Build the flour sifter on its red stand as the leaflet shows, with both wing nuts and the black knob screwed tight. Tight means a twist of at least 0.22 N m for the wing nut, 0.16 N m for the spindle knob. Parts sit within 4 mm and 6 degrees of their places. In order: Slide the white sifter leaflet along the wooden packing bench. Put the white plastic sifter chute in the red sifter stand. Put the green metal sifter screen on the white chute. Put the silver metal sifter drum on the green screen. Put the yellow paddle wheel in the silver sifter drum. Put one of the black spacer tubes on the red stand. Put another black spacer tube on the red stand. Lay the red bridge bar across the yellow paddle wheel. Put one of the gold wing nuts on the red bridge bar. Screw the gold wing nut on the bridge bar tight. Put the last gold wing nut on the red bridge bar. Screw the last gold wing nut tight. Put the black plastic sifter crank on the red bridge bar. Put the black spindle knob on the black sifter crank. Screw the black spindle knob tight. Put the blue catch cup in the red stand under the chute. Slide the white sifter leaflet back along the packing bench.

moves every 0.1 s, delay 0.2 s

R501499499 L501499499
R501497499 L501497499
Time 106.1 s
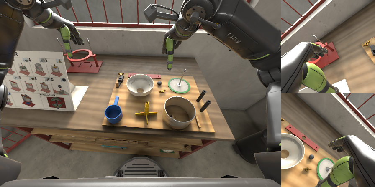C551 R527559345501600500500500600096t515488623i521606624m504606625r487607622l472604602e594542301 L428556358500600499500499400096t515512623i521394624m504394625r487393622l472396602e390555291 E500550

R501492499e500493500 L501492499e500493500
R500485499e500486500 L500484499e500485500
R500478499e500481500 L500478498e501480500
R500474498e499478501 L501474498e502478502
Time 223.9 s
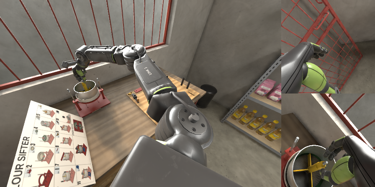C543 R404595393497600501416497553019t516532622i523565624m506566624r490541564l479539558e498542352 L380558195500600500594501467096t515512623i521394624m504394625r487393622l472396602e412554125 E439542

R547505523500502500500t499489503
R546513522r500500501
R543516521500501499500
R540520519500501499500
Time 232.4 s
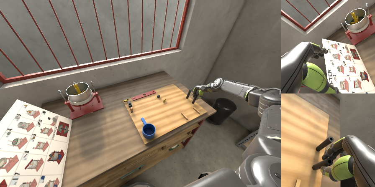C543 R609640393500600500481500598011t515532625i524559626m506558626r490540566l479539560e609563300 L389557283500600500548501412096t515512623i521394624m504394625r487393622l472396602e366554209 E481542

Rm500499498r500500497l501500497
Rl501500497
Rt501507498m500497499r500500497l501500497
Rr500500497
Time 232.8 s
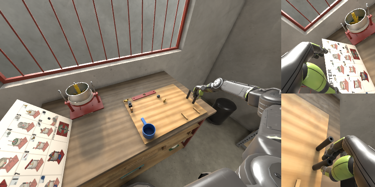C543 R609640393500600500481500598010t515534624i524559626m506558625r490540564l479539558e609563300 L389557283500600500548501412096t515512623i521394624m504394625r487393622l472396602e366554209 E481542

Ri499495499l500500498
R500496499r500501497l500501498
R500487499
R499476499l500501499
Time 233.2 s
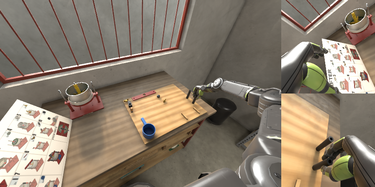C543 R609640393500600500481500598010t515534624i524559626m506558626r490540561l479539555e609563300 L389557283500600500548501412096t515512623i521394624m504394625r487393622l472396602e366554209 E481542

R493467500r500501499l500501499
R485463502
R475467505
R467473508500501500500t501508498i499495498r499501499l500500499e496488507
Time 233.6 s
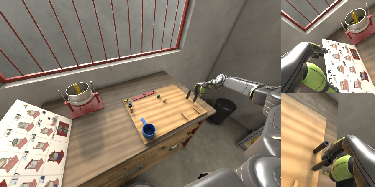C543 R607630393500600500481500598010t515533624i524559626m506558626r490542559l479541553e611558298 L389557283500600500548501412096t515512623i521394624m504394625r487393622l472396602e366554209 E481542

R462476509500502500500m500496498e492489509
R462477508e491490509
R463478507500501500500r500500499e490490511
R463477508500501500500t502509497l500501499
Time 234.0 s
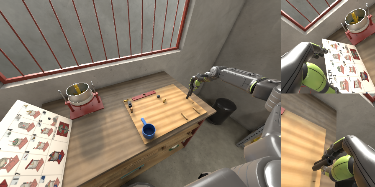C543 R595620397500600500482500598010t515533624i524558626m506558625r490542558l478541552e610555300 L389558283500600500548501412096t515512623i521394624m504394625r487393622l472396602e366554209 E481542

R463477508500501500500
R463477508501501500500r500501499
R463478508501501500500t501509498
R462477508500502500500
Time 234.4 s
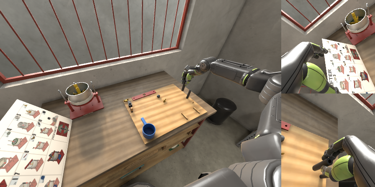C543 R579610401500600500484500599009t515534624i524559626m507557625r490542557l478542551e605550305 L389557283500600500548501412096t515512623i521394624m504394625r487393622l472396602e366554210 E481542

R463477507
R463477508501501500500
R463478508501501500500e476487516
R464478508500501500500
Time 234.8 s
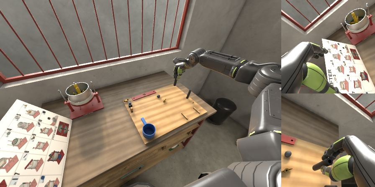C543 R561600405499600501486499599009t515534624i524559626m507557625r490543556l478542551e596545312 L389557283500600500548501412096t515512623i521394624m504394625r487393622l472396602e366554209 E481542

R463477508500501500500
R463478508501502500500
R463478508
R464478508
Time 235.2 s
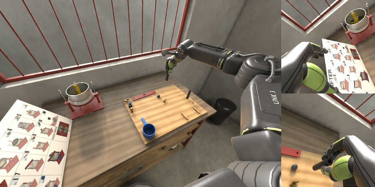C543 R545591409499600501488499599009t515534624i524559626m507557625r490543556l478542551e585540318 L389558283500600500548501412096t515512623i521394624m504394625r487393622l472396602e366554209 E481542

R463477508500501500500
R465479507500502500500
R471483505e468491506
R480487504501501500500
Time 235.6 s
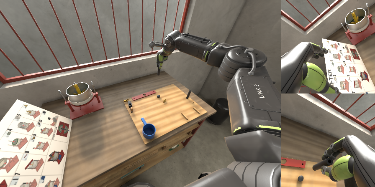C543 R529582413499600501490499599009t515534624i524559626m507557625r490543556l478542551e570537323 L389558283500600500548501412096t515512623i521394624m504394625r487393622l472396602e366554209 E481542

R491492502
hold
R502499499
hold
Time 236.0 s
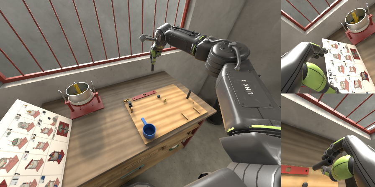C543 R522577415500600502491498600009t515534624i524559626m507557625r490543556l478542551e565535324 L389557283500600501548501412096t515512623i521394624m504394625r487393622l472396602e367554209 E481542

hold
L501499499
hold
R502500498
R503500498
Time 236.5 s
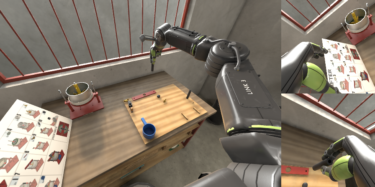C543 R522577415500600502491498600009t515534624i524559626m507557625r490543556l478542551e564535324 L389557283500600500548500412096t515512623i521394624m504394625r487393622l472396602e366554209 E481542

hold
hold
hold
B500501503
B501504512
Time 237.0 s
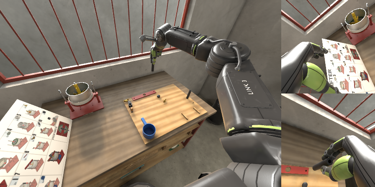C543 R522578415499600502491498600009t515534624i524559626m507557625r490543556l478542551e565535324 L389557283500600501548501412096t515512623i521394624m504394625r487393622l472396602e366554209 E481542

B501508524
B502513537
R497498498 B502517548
B502520558
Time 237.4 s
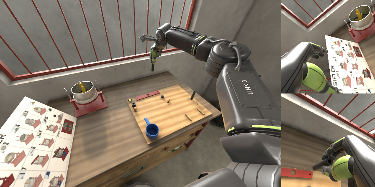C543 R522578415499600502491498600009t515534624i524559626m507557625r490543556l478542551e564535324 L389557283499600500548501412096t515512623i521394624m504394625r487393622l472396602e365554209 E481542

B502523566
B503525572
B503526576
B503527577
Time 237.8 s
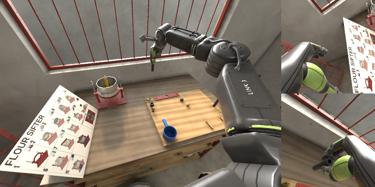C543 R522578415499600502491498600009t515534624i524559626m507557625r490543556l478542551e565535324 L389557283500600500548500412096t515512623i521394624m504394625r487393622l472396602e366554209 E481542

B503527576
B503525573
B502523568
B502520559
